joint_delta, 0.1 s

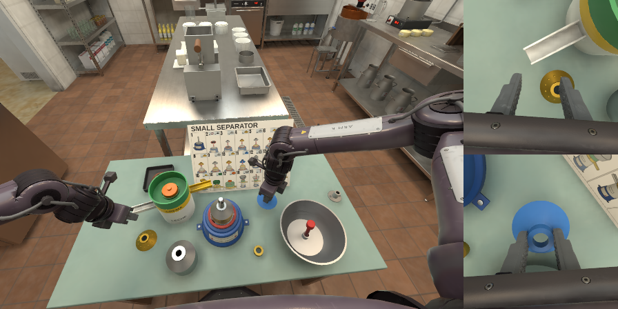R joints 96 34 -125 99 -58 0 101, 460 -174 95, 0 0 -100, 79 -62 0, 30. L joints 95 80 -118 122 -55 -19 108, 410 316 135, 27 -5 -96, -30 -95 -4, 46. Torso joints 753. Base. Camera 133 -5 722, 66 -6 -75, -9 -100 0

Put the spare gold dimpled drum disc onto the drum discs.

R499500500499500500500470 L442540475563574407554500 B500500500
